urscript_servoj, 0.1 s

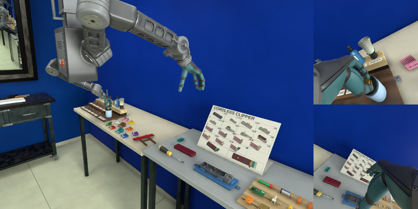R joints 38 126 -49 124 106 -34 8, 392 -509 1339, 0 0 -100, 100 0 0, 96, tips 15 -12 123, 21 106 124, 4 106 125, -13 107 122. L joints -46 54 4 114 -1 -42 76, 327 472 966, 5 2 -100, -88 -46 -6, 16, tips 21 -31 124, 23 -62 125, 5 -61 124, -10 -43 55. Torso joints 615. Base. Camera -246 -1175 1534, 53 79 -30, 83 -55 3
servoj([0.6608, 2.2007, -0.8555, 2.1609, 1.8528, -0.5984, 0.1410]) # right
rq_move(0) # right
set_thumb([0.015, -0.012, 0.123]) # right
set_index([0.021, 0.106, 0.124]) # right
set_middle([0.004, 0.106, 0.125]) # right
set_ring([-0.013, 0.107, 0.122]) # right
servoj([-0.8062, 0.9505, 0.0663, 1.9866, -0.0223, -0.7272, 1.3253]) # left
rq_move(213) # left
set_thumb([0.021, -0.031, 0.124]) # left
set_index([0.023, -0.062, 0.125]) # left
set_middle([0.005, -0.061, 0.124]) # left
set_ring([-0.010, -0.043, 0.055]) # left
set_torso([0.615])
set_base([0.000, 0.000, 0.0000])

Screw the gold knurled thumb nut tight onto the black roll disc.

servoj([0.6599, 2.2013, -0.8557, 2.1635, 1.8510, -0.5964, 0.1443]) # right
servoj([-0.7998, 0.9331, 0.0694, 1.9902, -0.0264, -0.7539, 1.3308]) # left
rq_move(252) # left
set_thumb([0.009, -0.064, 0.109]) # left
set_index([0.021, -0.044, 0.118]) # left
set_middle([0.005, -0.048, 0.118]) # left
set_ring([-0.010, -0.042, 0.056]) # left
set_base([0.000, 0.000, 0.0003])
